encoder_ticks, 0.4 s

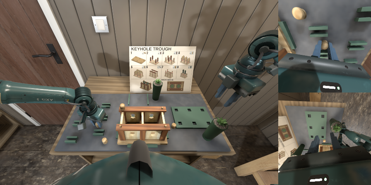R joints 97 71 -91 114 -85 94 -62, 399 -325 230, 0 0 -100, -97 -26 0, 37. L joints 90 47 -121 109 -101 61 50, 403 215 32, 1 0 -100, 26 97 0, 22. Torso joints 445. Base. Head 0 45. Camera 111 0 555, 71 0 -71, 0 -100 0
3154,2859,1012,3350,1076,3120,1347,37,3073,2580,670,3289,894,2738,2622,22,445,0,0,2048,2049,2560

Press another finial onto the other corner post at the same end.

3153,2860,1012,3351,1075,3118,1347,37,3113,2588,666,3316,918,2755,2626,0,446,0,0,2048,2049,2560
